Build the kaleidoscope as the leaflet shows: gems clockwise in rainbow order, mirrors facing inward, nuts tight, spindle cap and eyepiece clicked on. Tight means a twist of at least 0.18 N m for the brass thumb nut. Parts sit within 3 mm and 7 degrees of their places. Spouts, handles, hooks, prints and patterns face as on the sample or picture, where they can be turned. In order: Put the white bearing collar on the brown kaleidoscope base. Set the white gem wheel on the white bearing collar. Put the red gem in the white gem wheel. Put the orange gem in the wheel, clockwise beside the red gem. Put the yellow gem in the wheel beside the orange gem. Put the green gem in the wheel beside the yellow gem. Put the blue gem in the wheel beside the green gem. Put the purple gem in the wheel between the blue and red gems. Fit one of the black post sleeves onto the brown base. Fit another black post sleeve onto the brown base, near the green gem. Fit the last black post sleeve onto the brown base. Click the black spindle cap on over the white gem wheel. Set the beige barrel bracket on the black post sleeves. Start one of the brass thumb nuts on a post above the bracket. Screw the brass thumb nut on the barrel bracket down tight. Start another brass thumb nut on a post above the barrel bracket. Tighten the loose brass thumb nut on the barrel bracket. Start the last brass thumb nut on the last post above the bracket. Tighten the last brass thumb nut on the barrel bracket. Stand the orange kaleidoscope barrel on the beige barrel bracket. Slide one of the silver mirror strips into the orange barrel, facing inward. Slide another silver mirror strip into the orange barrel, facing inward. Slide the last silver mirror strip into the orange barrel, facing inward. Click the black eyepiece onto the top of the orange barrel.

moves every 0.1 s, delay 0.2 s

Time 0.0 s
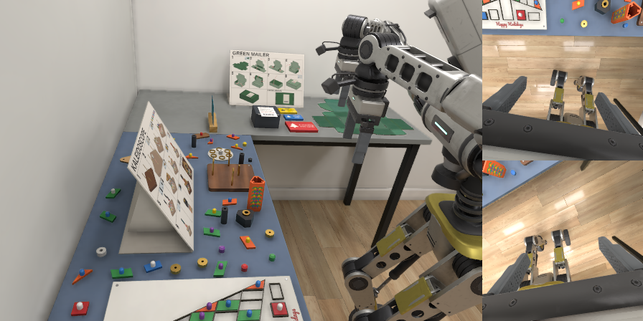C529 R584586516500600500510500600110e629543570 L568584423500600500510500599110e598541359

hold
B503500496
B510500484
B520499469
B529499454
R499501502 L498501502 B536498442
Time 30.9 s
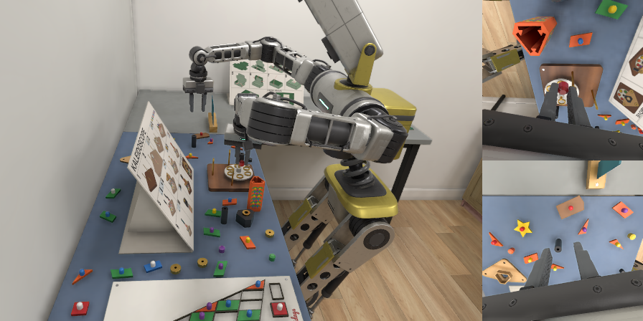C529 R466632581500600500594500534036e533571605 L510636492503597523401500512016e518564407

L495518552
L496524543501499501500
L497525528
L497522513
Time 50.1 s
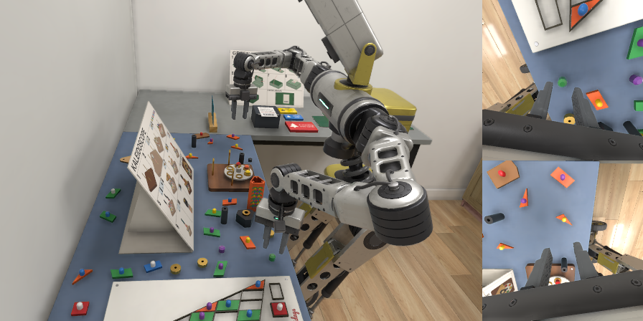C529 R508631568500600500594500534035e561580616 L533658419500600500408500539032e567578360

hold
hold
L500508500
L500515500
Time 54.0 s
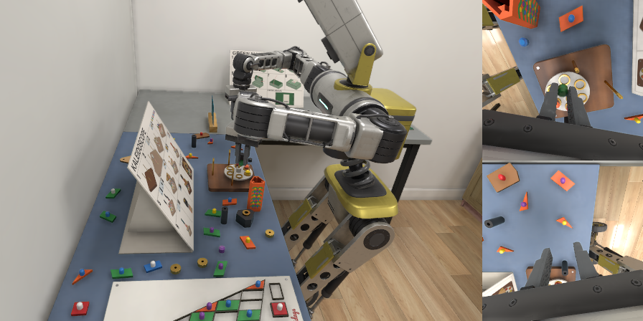C529 R507632569500600500594500534035e562580616 L511646504500600499407501536016e512575434

hold
hold
hold
L499508499
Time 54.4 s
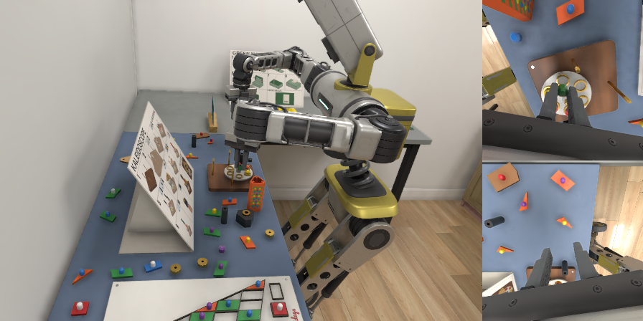C529 R507632569500600500594500534035e562580616 L511651505500600500407500536016e512577436

L499515499
L500514499
L500510500
L500507500500499500500
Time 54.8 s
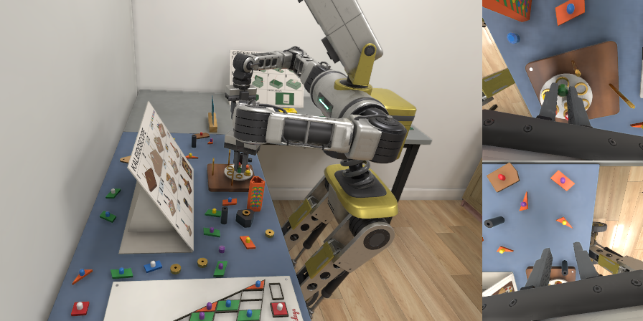C529 R507632569500600500594500534035e562580616 L510654505500600500407500536016e512579436

L500506500
hold
hold
hold
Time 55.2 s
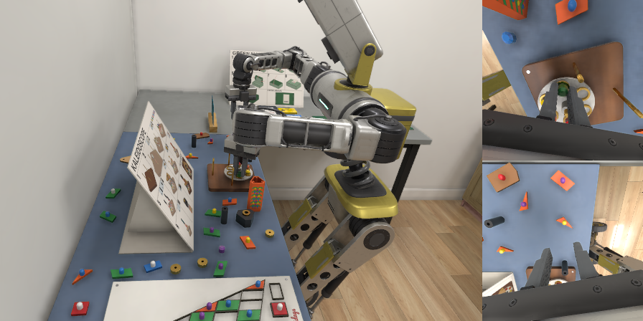C529 R507632569500600500594500534035e562580616 L510657505500600500406500535016e512581436

L500500500500500500510
L500500500500500500506
hold
hold
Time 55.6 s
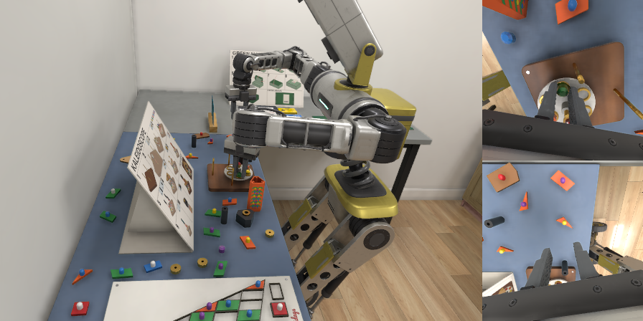C529 R507632569500600500594500534035e562580616 L510658505500600500406500535026e512581436

L500494500
L500485500
R501501494499501500500 L499473495
R503504484499503499500 L499463487500499500500
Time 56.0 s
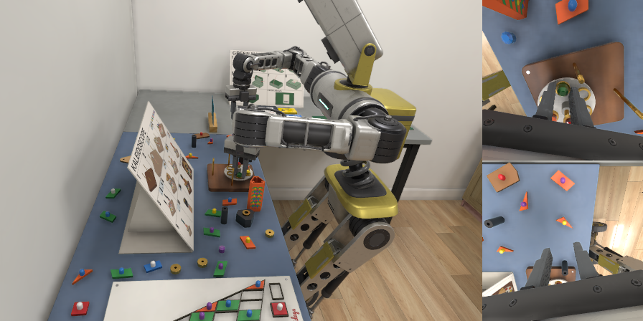C529 R507632569500600500594500534035e562580616 L510657505500600500407500535022e512581436

R506507469498505499500 L497465472500498500503
R508510454496507499500 L495476453500496500500
R510512444495509499500e462486488 L494485441500495500503e511485443
R512513440495510499500 L493488437499495500500
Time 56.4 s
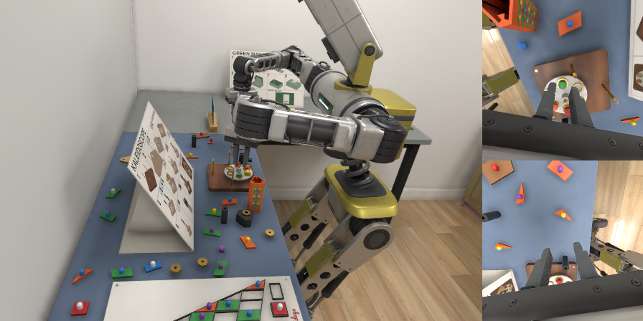C529 R508634562501600498595500530035e558579615 L510643499500600500406500534024e512573428

R513514439495510499497 L494489437499495499500
R515515439495510499497 L494489437499495499500
R515514439495510500500e447494461 L493489438500495500504
R517513439494510500500e449496454 L494489438500495500500
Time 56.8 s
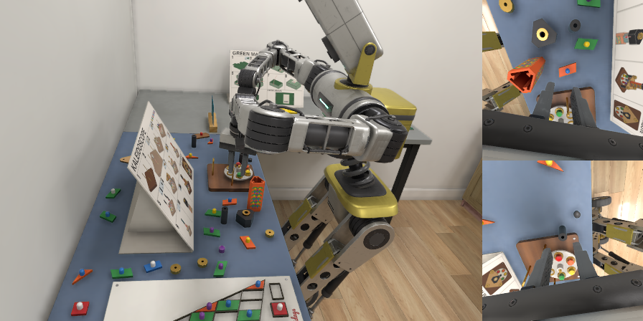C529 R513639537502600492599500517032e538574608 L507637473500600500404500527027e519568403

R517514439494510500500 L494489437499494500500
R518515439494510500500 L493488437499494500500
R518517442494510500500 L494489439499495499504
R517518446495510500500 L494489442500495500500e538500473
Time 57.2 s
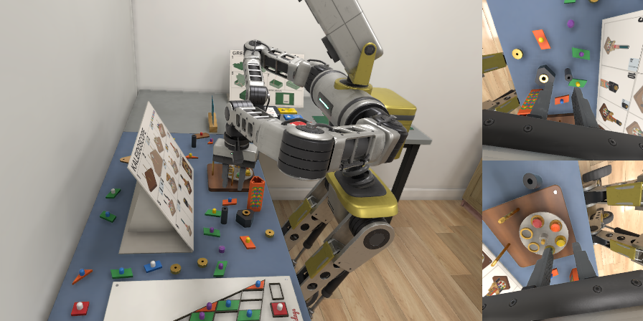C529 R520646510500599484600500502032e515573589 L503632446499600500402499519031e534567381

R514517456495508501500 L495495453500496500500
R509515469496505501500e490516466 L497505468499497500500
R504512483 L498511484
R502509492499501500500 L499510494
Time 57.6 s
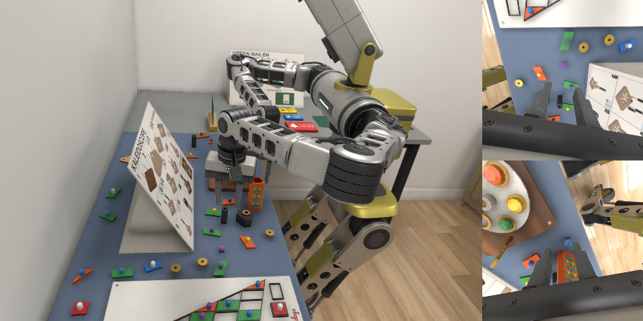C529 R527653488498597478599500489032e502582565 L501628422500600501401500512035e549568368

R501505498 L499506499
R500502500
hold
L500500500
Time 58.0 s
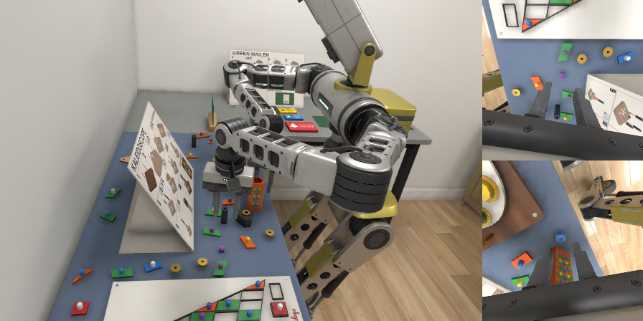C529 R529657483497597476599500486032e501585559 L500632417500600500401500511035e551570367

hold
R499504500
R499511500
R500515501
R500514501
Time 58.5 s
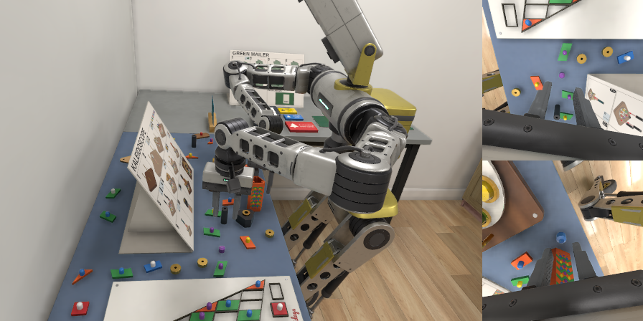C529 R528659483497597476599500486032e501586560 L500632417500600499401500511035e551570367

R500512500
R500508499
R500504500
hold
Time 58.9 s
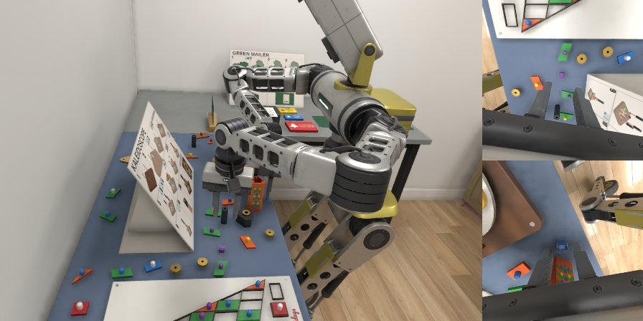C529 R528664483497597476599500486032e502590559 L500632417500600500401500511035e551570367

hold
R500500500500501500480
hold
R500500500500500500500
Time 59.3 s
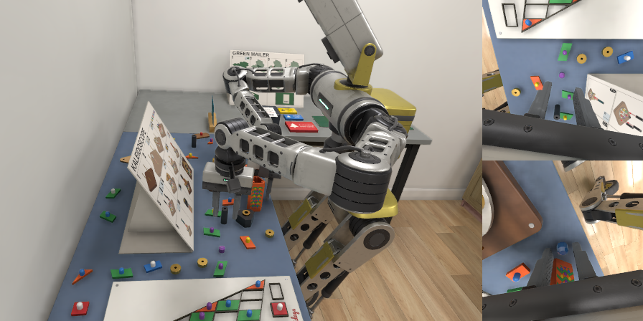C529 R528665483497597476599500486032e502591559 L500632417500600500401500511035e551570367

hold
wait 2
R500490500
R498480502
R489474510
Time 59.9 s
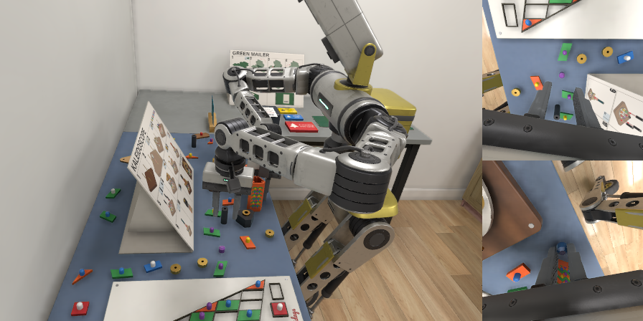C529 R528665483497597476599500486016e502591559 L500632417500600500401500511035e551570367

R479472521500499500500e507470533
R468474532500498500500
R462479538
R460485539500499500500
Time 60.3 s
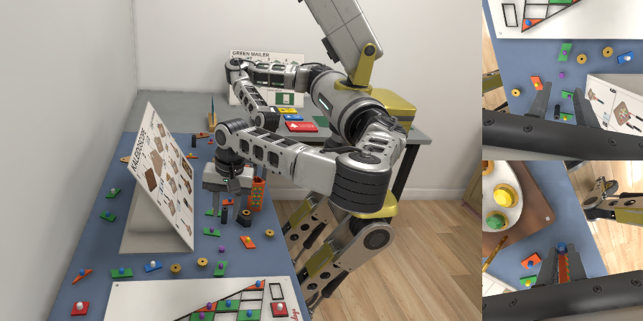C529 R524655488497597476599500486016e503582567 L500632417500600500401500511035e551570367

R463490537500498500500
R472498528
R482504518
R491507509
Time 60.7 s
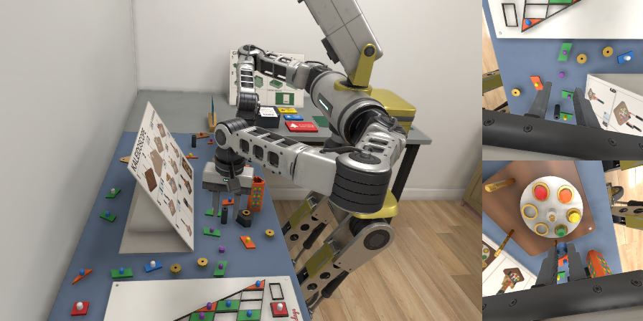C529 R508647504497597475599500488016e514576588 L500632417500600500401500511035e551570367

R496506504
hold
hold
hold
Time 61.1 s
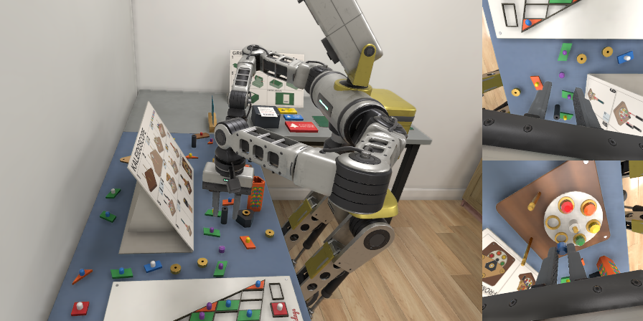C529 R503649510497597476599500489016e517577591 L500632417500600500401500511035e551570367

R500508497
R499515495e493503491
R499515496e494504492
R500511498
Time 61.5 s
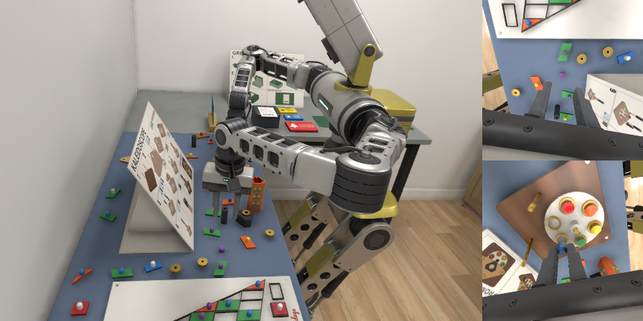C529 R503651509497597476599500489016e517577591 L500632417500600500401500511035e551570367

R500508500
R500505500
R500503500
hold
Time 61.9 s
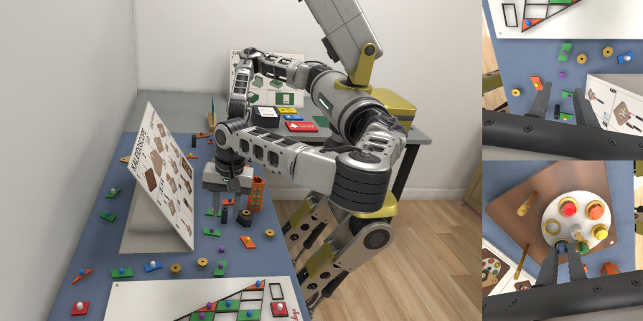C529 R502656508497597476599500489016e515579589 L500632417500600499401500511035e551570367

hold
hold
R500500500501499500510
R500500500501499500506
R500500500500500500500
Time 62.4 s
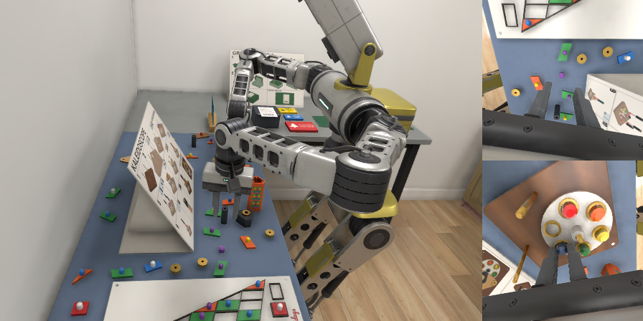C529 R502657508497597476599500489016e515580589 L500632417500600500401500511035e551570367

hold
R500495500 L500504501500501500500
R500486500 L500512503500504500500
R500477508501499500500 L500523505500508500497
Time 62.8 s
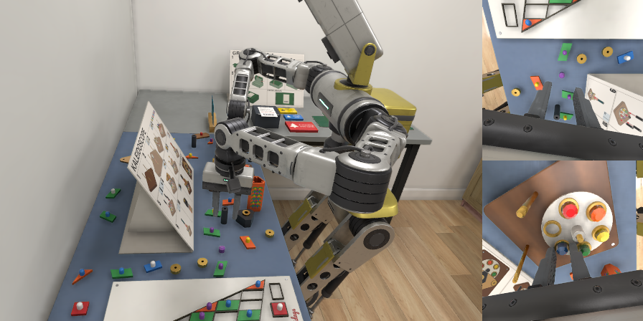C529 R502657508497597476599500490022e515580588 L500632417500600500401500511035e551570367

R501472521502496500500 L499535508500512500500
R502473536503494500504 L499541510500514500500
R501476549505492500500 L499539509500513500500
R502479556506490500506 L500531507500510500500
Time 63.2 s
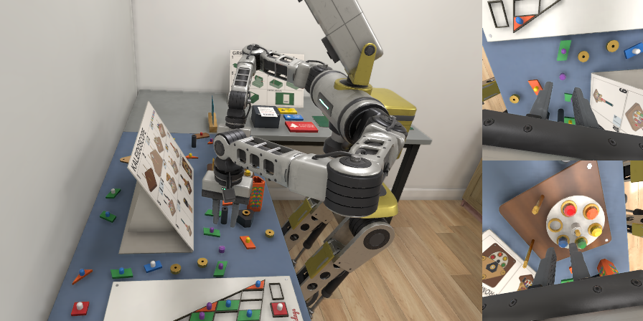C529 R503648512498597477600500492022e519576593 L500642419500600500402500522032e548573368

R502482558506489500500 L500521505500507501500
R502484559506489500503 L499513503500505501500
R501485560506490500500 L500508502
R501486561506490500500 L500504501
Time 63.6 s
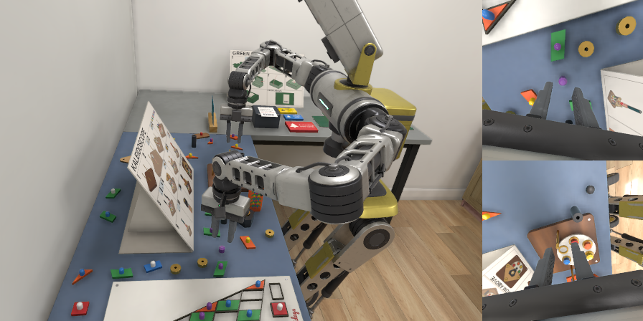C529 R504639535500599484600501506028e537574607 L500655423500600499407500537032e544579370

R501487561506489501500e524507509 Le499497501
R502489559506489501504e538511510
R502492556506491502500e537513507
R501496546505493502500e526512503
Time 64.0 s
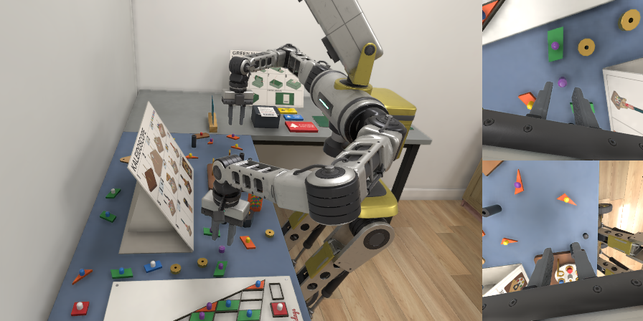C529 R505632561502600493598500522031e556578615 L500658423500600499408500539032e544579371

R500500532504494501500e516507501 Le498496500
R500505519e509504500
R499506509501499500500e503502500
R499504503
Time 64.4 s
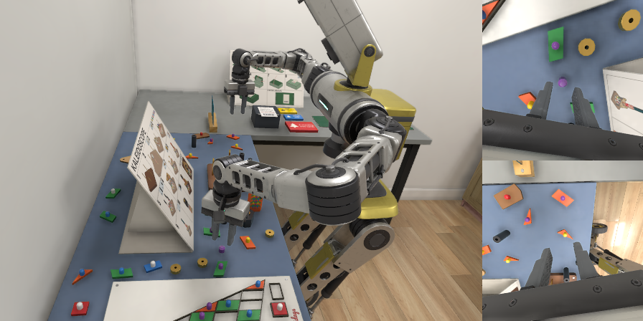C529 R506630580500600499594501533035e568583617 L500658423500600500408500539032e544579371

hold
R500500500
hold
hold
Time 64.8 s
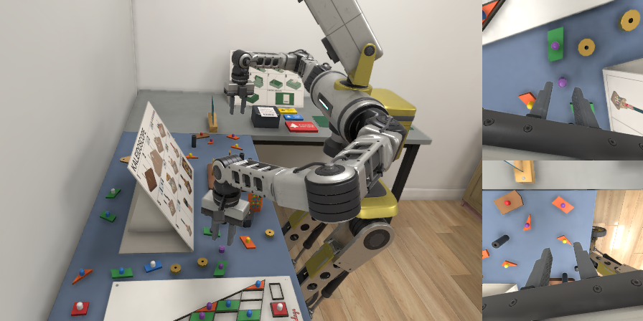C529 R506632582500600500594500534035e569584617 L500658423500600499408500539032e543579371

L500508499
L500515499
L500517500
L500514500
L500510500500501500500
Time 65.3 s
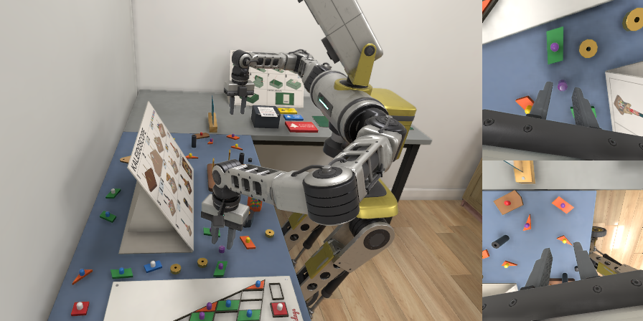C529 R506632582500600500594500534035e569583617 L500662423500600499408500539032e543580371

L500507500
hold
hold
L500500500500500500480
